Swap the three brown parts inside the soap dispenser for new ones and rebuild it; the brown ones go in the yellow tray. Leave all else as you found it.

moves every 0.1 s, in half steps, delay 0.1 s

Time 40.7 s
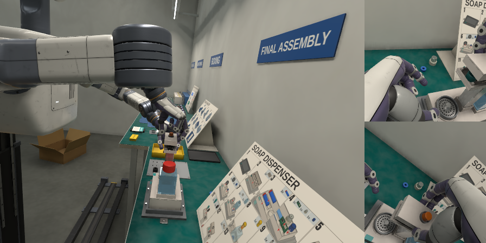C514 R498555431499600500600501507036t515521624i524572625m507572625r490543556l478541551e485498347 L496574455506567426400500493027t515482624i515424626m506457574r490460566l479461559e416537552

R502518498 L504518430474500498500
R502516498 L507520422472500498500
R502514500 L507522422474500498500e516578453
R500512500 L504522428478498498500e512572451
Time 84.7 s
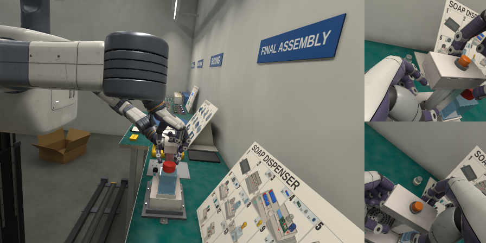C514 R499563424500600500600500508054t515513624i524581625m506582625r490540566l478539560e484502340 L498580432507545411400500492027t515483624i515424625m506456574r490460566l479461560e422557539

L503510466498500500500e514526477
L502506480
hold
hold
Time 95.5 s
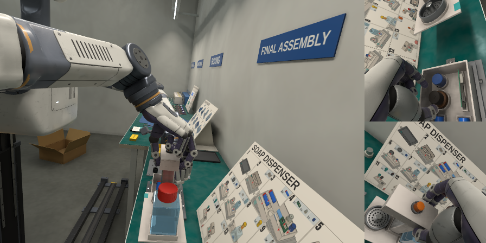C514 R500550367500600500600500508036t514521624i524572625m506573625r490543556l478542551e443502287 L504596419500600500451500587019t515477624i515429625m506457574r490460566l478461560e466528516

L500520500
Rt504530491 L500518500
L500512500
hold
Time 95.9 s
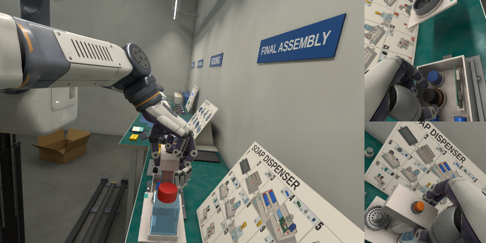C514 R500550367500600500600500508036t514521624i524572625m506573625r490543556l478542551e443502287 L504600419500600500451500587019t515477624i515429625m506457574r490460566l478461560e466530515

hold
Lt500494500i500505500
hold
Li500505500
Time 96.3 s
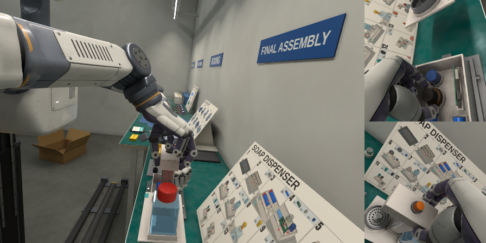C514 R500550367500600500600500508036t515521624i524572625m506572625r490543556l478542551e443502287 L504600419500600500451500587015t515474624i515431626m506457574r490460566l478461560e466530515

Lt500496500i500505500
Lt500496500i500505500
Lt499500500i500502500
Lt500494498i501507498m500500499r500500499l501500499
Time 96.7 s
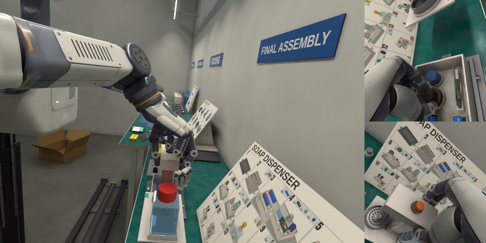C514 R500550367500600500600500508036t515521624i524572625m506572625r490543556l478542551e443502287 L504600419500600500451500587010t515471625i515434626m506457574r490460566l478461560e466530515

Lt501487496i502514496m500500497r500500497l501500497
Lt502483494i503517494
L498492500m500500497r500500497l501500497
L498484500t501483495i502517494m500500497r500500497
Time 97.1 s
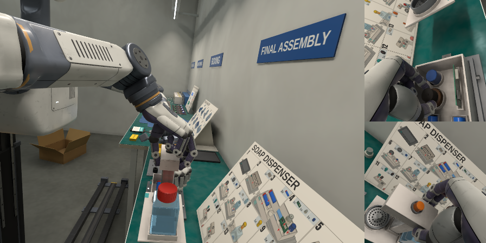C514 R500550367500600500600500508036t515521624i524572625m506572625r490543556l478542551e443502287 L504600419500600500451500587008t515470624i516436625m506456571r490460563l479461557e466530515

L500478500m500500497l501500498
L500476500t502483495m500500497r500500497l500500498
L500468500
L500462500m500500497r500499497l500500498
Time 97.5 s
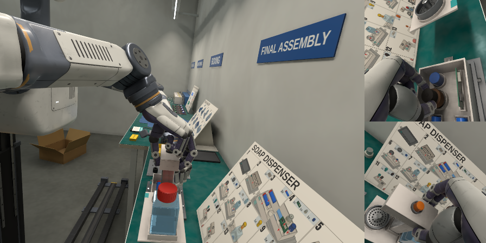C514 R500550367500600500600500508036t515521624i524572625m506572625r490543556l478542551e443502287 L504595419500600500451500587008t515470624i515436625m506456567r490460559l479461554e466527516

L500472500
Lm500500497r500499498l500499498
hold
hold
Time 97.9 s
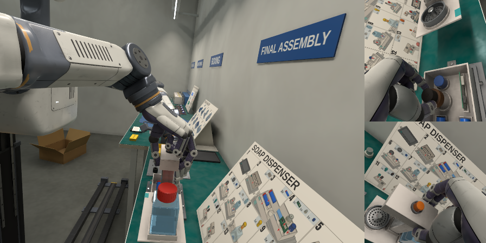C514 R500550367500600500600500508036t515521624i524572625m506572625r490543556l478542551e443502287 L504591419500600500451500587008t515470624i515436625m506456564r490459557l478460552e466526517

L500478504m500499499r500499499l500499499
L499460510
L499460530
L499478554e476476542
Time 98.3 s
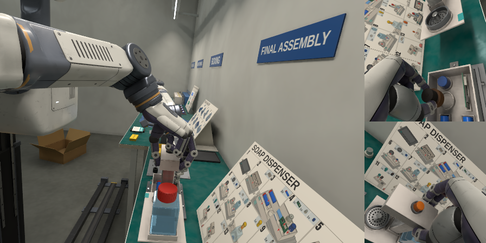C514 R500550367500600500600500508036t515521624i524572625m506572625r490543556l478542551e443502287 L504586421500600500451500587009t515470624i515436625m506455563r490458556l478459551e465523519

L503490585500498500500e461480559
L503492605e445478573
L502492617500498502500
Rt504529491i498485496 L503492621500498502500
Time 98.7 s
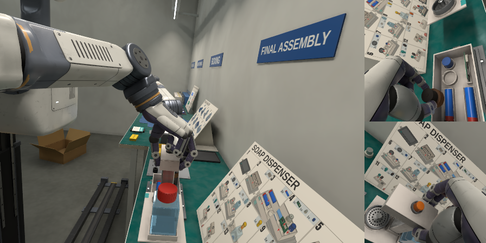C514 R500550367500600500600500508036t515521624i524572625m506572625r490543556l478542551e443502287 L505584440500600500450500587009t515470624i515436625m506455563r490458556l478459551e455519533

L503496621500496502500
L504498619
L504498613500496502500
Rt502531490i499484496 L505498601
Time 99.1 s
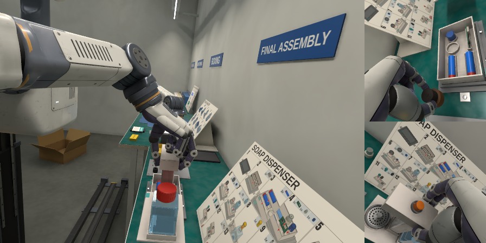C514 R500550367500600500600500508036t516521624i523572625m506572625r490543556l478542551e443502287 L505583464499600500448500585009t515470624i515436625m506455563r490458556l478459551e441518545

L503500581e458494526
L502500568e464494521
L501500574502498500500e464496519
L504502591502496502500e456496522
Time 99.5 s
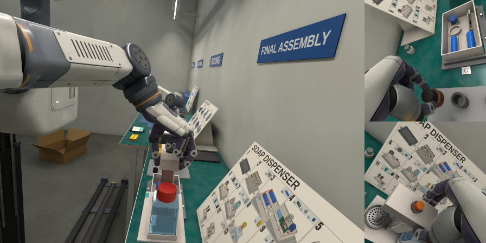C514 R500550367500600500600500508036t515521624i524572625m506572625r490543556l478542551e443502287 L506583479499600500447500585009t515470624i515436625m506455563r490458556l478459551e433517550

L504504609500496502500e450496524
L504506617e454496520
Rt503530490i498485496 L503508623500496500500
L504510619
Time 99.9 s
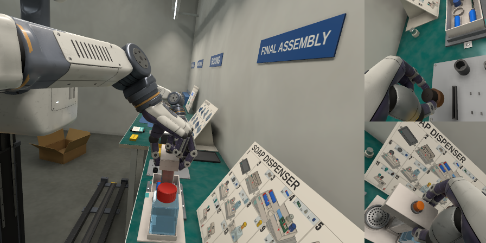C514 R500550367500600500600500508036t516521624i524572625m506572625r490543556l478542551e443502287 L507584502498600499445500584009t515470624i515436625m506455563r490458556l478459551e424517554

L504520617
L502530609500498502500
L502536591
L502536568
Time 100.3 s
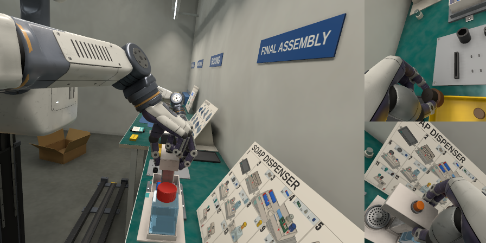C514 R500550367500600500600500508036t516521624i523572625m506572625r490543556l478542551e443502287 L507590523497600499444499583009t515470624i515436625m506455563r490458556l478459551e420519555

L503522536
L501510514
hold
hold
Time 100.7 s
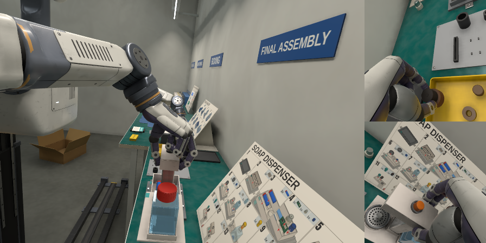C514 R500550367500600500600500508036t516521624i523572625m506572625r490543556l478542551e443502287 L508593528497600499444499583009t515470624i515436625m506455563r490458556l478459551e421520554

hold
L498518500
L498536500
L498544498e510508495
L500534500
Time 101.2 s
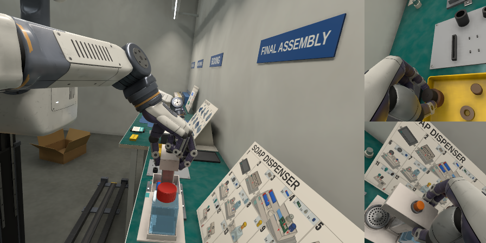C514 R500550367500600500600500508036t516521624i523572625m506572625r490543556l478542551e443502287 L507597528497600499444499583009t515470624i515436625m506455563r490458556l478459551e422522554

L500526500
L498520500t501487496i502513496r500499500
Lt501496499i501504499
Rt502530490i499484496 Lt500501500i500499500r500501500
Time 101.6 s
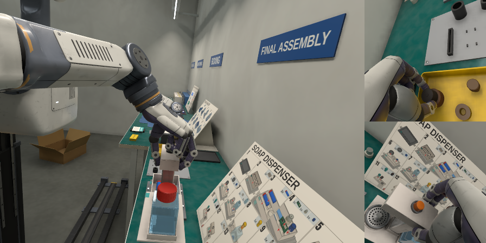C514 R500550367500600500600500508036t516521624i523572625m506572625r490543556l478542551e443502287 L507602528497600499444499583009t515470624i515436625m506455563r490457556l478459551e423523553

Lt500503500i500497500r500501500
Lt500505500i500495500
Lt500508500i500492500m500501505r500500503l500500503
Lt500506500i500494500m500502507r500501503l500501503
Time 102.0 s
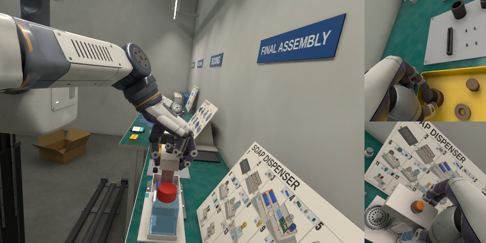C514 R500550367500600500600500508036t515521624i524572625m506572625r490543556l478542551e443502287 L507602528497600499444499583016t515475624i515431625m506455563r490458556l478459551e423523553

Li500497500m500501507r500501507l501502506
L500500500m500500506l500501504
Ll500500503
Lm500499503r500500502l500500502
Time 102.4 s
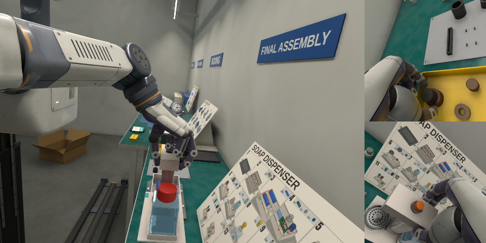C514 R500550367500600500600500508036t515521624i524572625m506572625r490543556l478542551e443502287 L507602528497600499444499583022t515479624i515427625m506457572r491459563l478461557e423523553

Lr500500502
Lm500500501
Ll501500501
L500486500
L500462500
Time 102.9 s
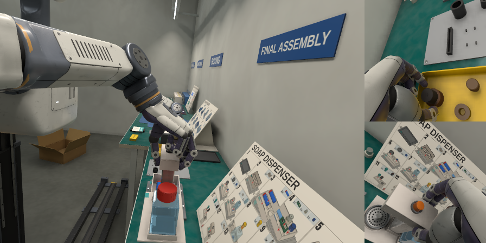C514 R500550367500600500600500508036t515521624i524572625m506572625r490543556l478542551e443502287 L507602528497600499444499583023t515479624i515427625m506457574r491459566l479461559e423523553

L503450494t500501500i500499500
R498498500 L508458481
L518470459
L530480436500498500500
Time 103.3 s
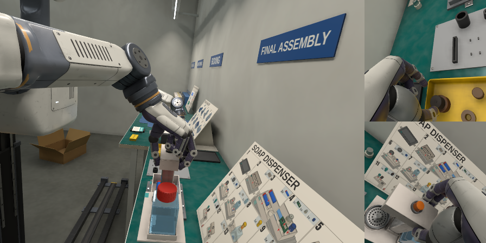C514 R500550367500600500600500508036t515521624i524572625m506572625r490543556l478542551e443502287 L509594524497600499444499583024t515480624i515426625m506457574r491459566l479461559e423520554

L538486415
L543488403500498498500e548496480
L545492398500498498500e559498473
L547494396e565494468
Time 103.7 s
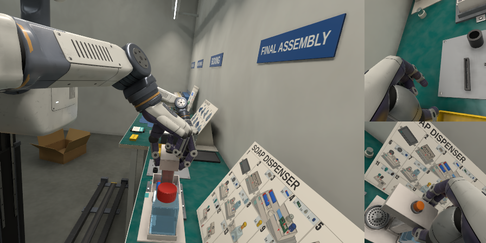C514 R500550367500600500600500508036t515521624i524572625m506572625r490543556l478542551e443502287 L517591506498600500442499582024t515480624i515426625m506457574r491459566l479461559e432520550

L545498396500498500500e563502463
L547496396500496498500e568500458
L545496398500496498500
L542498405500496498500
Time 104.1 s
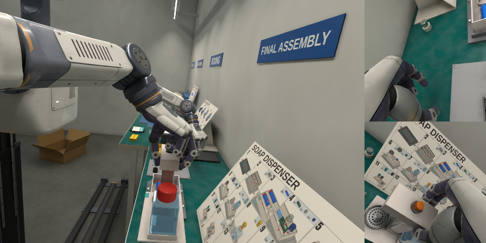C514 R500550367500600500600500508036t515521624i524572625m506572625r490543556l478542551e443502287 L527591485498600500441499581024t515480624i515426625m506457574r491459566l479461559e445520541

L535500421
L528500436
L525498442500498498500
L530498434e542496458
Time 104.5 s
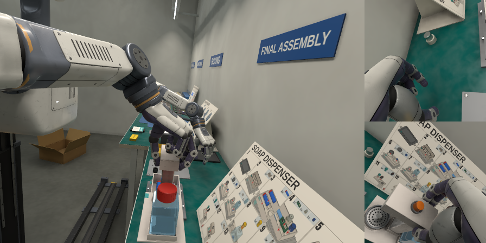C514 R500550367500600500600500508036t515521624i524572625m506572625r490543556l478542551e443502287 L533591471499600500440499580024t515480624i515426625m506457574r491459566l479461559e454521534

L535500419500498498500e551496444
L543502405e556498431
L545504398500496500500
L548502394500496498500
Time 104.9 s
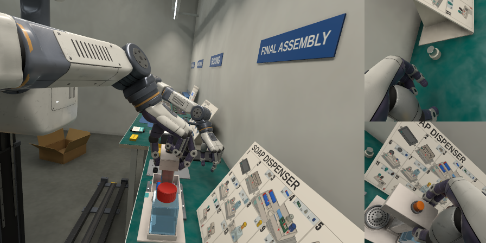C514 R500550367500600500600500508036t515521624i524572625m506572625r490543556l478542551e443502287 L542591451499600500438499578024t515480624i515426625m506457574r491459566l479461559e465520520

L547502396
L545502398500498498500
L540504409e536508407
L533504425500498498500e527504420
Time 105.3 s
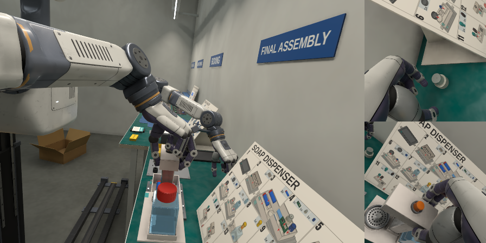C514 R500550367500600500600500508036t515521624i524572625m506572625r490543556l478542551e443502287 L550592433499600500437499578024t515480624i515426625m506457574r491459566l479461559e474523501

L522502452e517502445
L510500477
hold
hold
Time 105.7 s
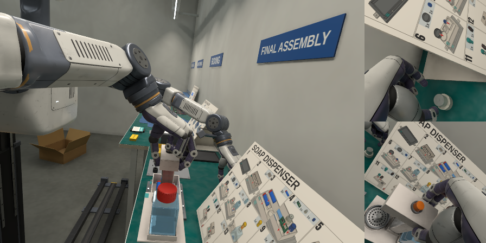C514 R500550367500600500600500508036t515521624i524572625m506572625r490543556l478542551e443502287 L553592427500600500437500577024t515480624i515426625m506457574r491459566l479461559e476523494

hold
hold
hold
hold
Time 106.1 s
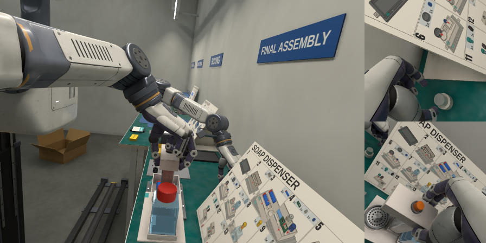C514 R500550367500600500600500508036t515521624i524572625m506572625r490543556l478542551e443502287 L553592427500600500437500577024t515480624i515426625m506457574r491459566l479461559e476523494

hold
L500522500
L500544500
L498550500
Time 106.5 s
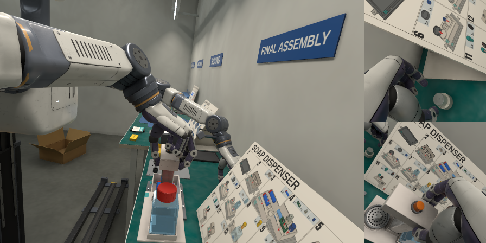C514 R500550367500600500600500508036t515521624i524572625m506572625r490543556l478542551e443502287 L553596427500600500437500577024t515480624i515426625m506457574r491459566l479461559e476526493

L500538500
L500528500
L498522500
L500512500
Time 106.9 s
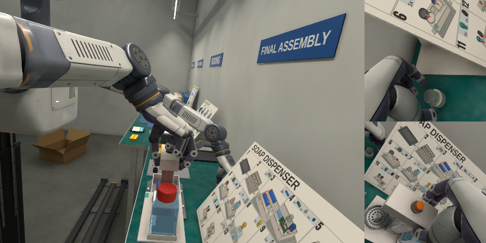C514 R500550367500600500600500508036t515521624i524572625m506572625r490543556l478542551e443502287 L553602427500600500437500577024t515480624i515426625m506457574r491459566l479461559e475530492

hold
hold
Lt500495500i500505500
hold
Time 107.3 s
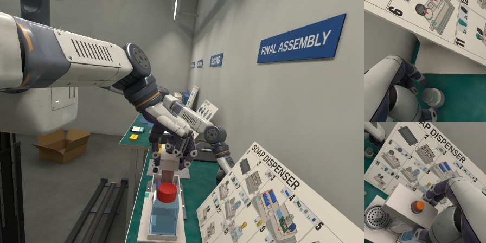C514 R500550367500600500600500508036t515521624i524572625m506572625r490543556l478542551e443502287 L553603427500600500437500577022t515479624i515427625m506457574r491459566l479461559e475530491

Li500505500
Lt500497500i500505500
Lt500497500i500505500
Lt500497500i500505500
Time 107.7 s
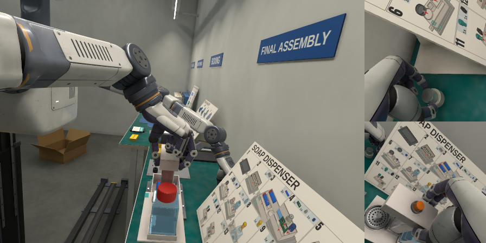C514 R500550367500600500600500508036t515521624i524572625m506572625r490543556l478542551e443502287 L553603427500600500437500577013t515474624i515434626m506457574r491459566l479461559e475530491

Lt500496500i500505500
Li499500500
Lt500498500i500504499
Lt500492498i501510497m500500498r500500499l500500499
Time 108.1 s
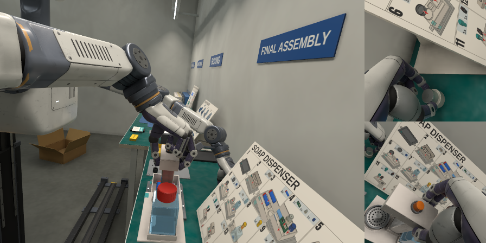C514 R500550367500600500600500508036t515521624i524572625m506572625r490543556l478542551e443502287 L553603427500600500437500577011t515472624i515436626m506457574r491459566l479461559e475530491

Lt501486496i503517495m500500497r499500497l500500497
Lt501484495i503517494m500500497
Lt501483495i503517494m500500497r500500497l501500497
L500494500m500500497r500500497
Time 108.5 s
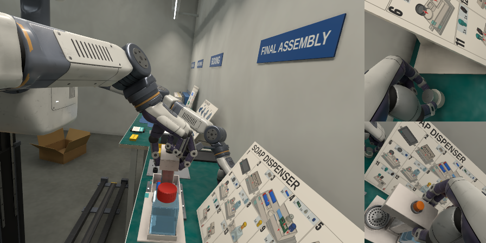C514 R500550367500600500600500508036t515521624i524572625m506572625r490543556l478542551e443502287 L553603427500600500437500577009t515471624i516438625m507456571r490460562l479461556e475530491

L500486500m500500497l501499498
L500480500m500500497r500500497l500500498
L498478500
L500472500m500500497r500499497l500500498
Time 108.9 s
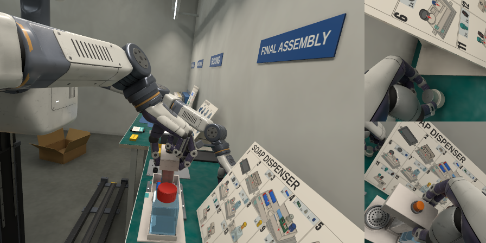C514 R500550367500600500600500508036t515521624i524572625m506572625r490543556l478542551e443502287 L553600427500600500437500577009t515471624i516438625m507456567r490460559l479460554e475529492

L500468502
L500476500m500500497
Lm500499498r500499499l500499499
hold
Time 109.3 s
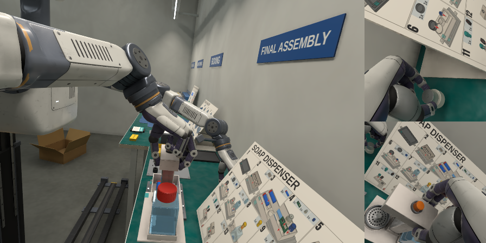C514 R500550367500600500600500508036t515521624i524572625m506572625r490543556l478542551e443502287 L553596427500600500437500577009t515471624i516438625m507456564r490459557l479460552e475526494

L500498500
Lt502483495m500499499r499499499l500499499e502492500
hold
hold
hold
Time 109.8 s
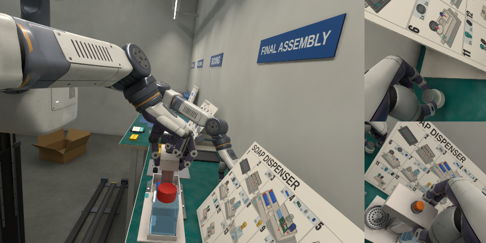C514 R500550367500600500600500508036t515521624i524572625m506572625r490543556l478542551e443502287 L553595427500600500437500577010t515471624i516438625m507455562r490457556l478458551e476525494

hold
L475484506
L447466509500502500500
L421454509500504500500
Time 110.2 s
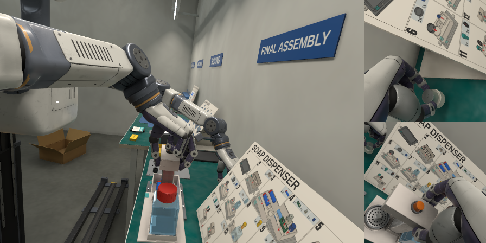C514 R500550367500600500600500508036t515521624i524572625m506572625r490543556l478542551e443502287 L548593427500600500437500578010t516471624i516438625m507455562r490457556l478458551e475522499

Rt503530491i497484496 L403456502500506500500e480444570
L394464493500508500500e481446559
L389472484500510502500
L387484480500512502500
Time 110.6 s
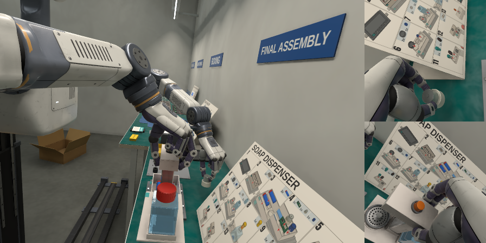C514 R500550367500600500600500508036t515521624i522572625m506572625r490543556l478542551e443502287 L529585426501600500441500581010t516471624i516438625m507455562r490457556l478458551e471512511

L390490476500512502500
L400502477502510502500e492488519
L416510476502510500500e497494508
L440522479500508500500
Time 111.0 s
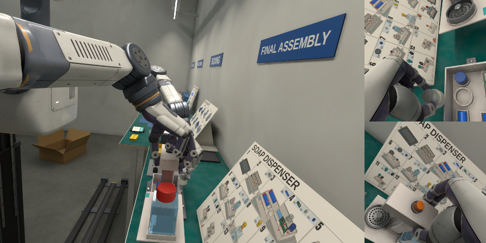C514 R500550367500600500600500508036t515521624i522572625m506572625r490543556l478542551e443502287 L509585422501600501447500585010t516471624i516438625m507455562r490457556l478458551e469510516

L463532483500508502500
L485544487500506502500
L499548488500504500500
L503534492
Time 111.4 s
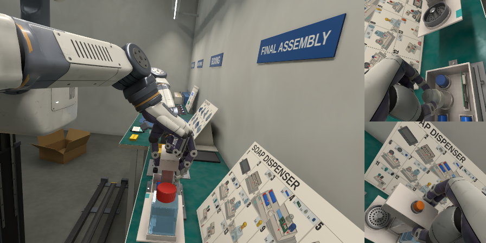C514 R500550367500600500600500508036t515521624i522572625m506572625r490543556l478542551e443502287 L504593419500600501450500587010t516471624i516438625m507455562r490457556l478458551e469515514

L502514496500502500500
L500500500
hold
hold
